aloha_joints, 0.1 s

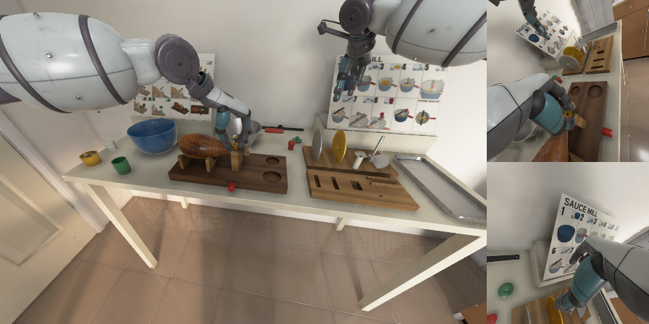R joints 147 45 -94 82 65 -99 81, 889 -369 243, -1 -1 -100, 64 -77 0, 59, tips 21 4 153, 21 112 155, 9 54 93. L joints 143 45 -94 111 98 -56 8, 703 29 142, 1 1 -100, -51 86 0, 16, tips 23 -41 153, 33 -76 154, 9 -77 155. Torso joints 279. Base. Head 0 36. Camera 265 0 393, 80 0 -59, 0 -100 0
[2.490, 0.788, -1.648, 1.940, 1.708, -0.977, 0.139, 0.13, 0.023, -0.041, 0.153, 0.033, -0.076, 0.154, 0.009, -0.077, 0.155, 2.567, 0.789, -1.647, 1.433, 1.141, -1.731, 1.409, 0.49, 0.021, 0.004, 0.153, 0.021, 0.112, 0.155, 0.009, 0.054, 0.093, 0.279, 0.000, 0.000, 0.000, -0.001, 0.637]

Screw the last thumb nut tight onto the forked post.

[2.383, 0.761, -1.528, 1.824, 1.951, -1.081, -0.357, 0.01, 0.021, -0.050, 0.150, 0.032, -0.072, 0.153, 0.009, -0.070, 0.152, 2.569, 0.790, -1.646, 1.434, 1.142, -1.734, 1.407, 0.49, 0.022, 0.004, 0.153, 0.021, 0.112, 0.155, 0.009, 0.054, 0.092, 0.277, 0.000, 0.000, 0.000, 0.001, 0.637]
